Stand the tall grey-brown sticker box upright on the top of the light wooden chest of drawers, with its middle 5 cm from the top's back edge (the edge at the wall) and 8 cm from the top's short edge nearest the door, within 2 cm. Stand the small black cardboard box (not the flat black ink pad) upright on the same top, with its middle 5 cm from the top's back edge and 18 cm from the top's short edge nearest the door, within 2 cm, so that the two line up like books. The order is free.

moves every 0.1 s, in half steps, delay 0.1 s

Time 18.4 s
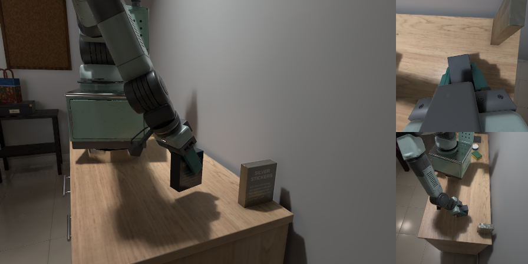C515 R499564404541584535565500424043e436445401

R592504548500522500500e556508514
R591508547501522498500e554514513
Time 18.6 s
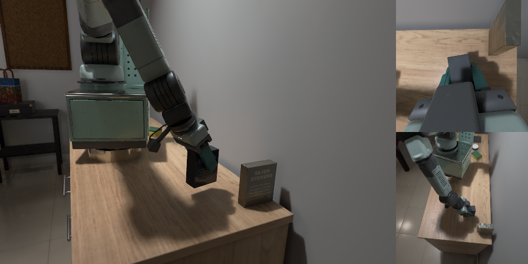C515 R509564410544584532559500419043e442446402

R584510543501522498500e551520512
R563510530500516500500e537520507
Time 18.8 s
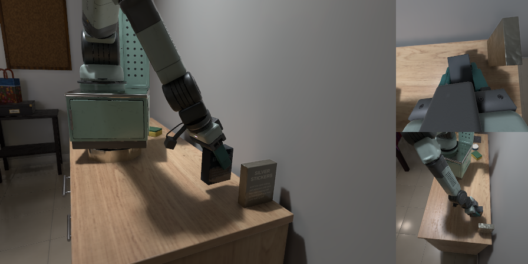C515 R519565415547584528552500414043e449447404

R541510517498510499500e525516504
R520506509e511510501
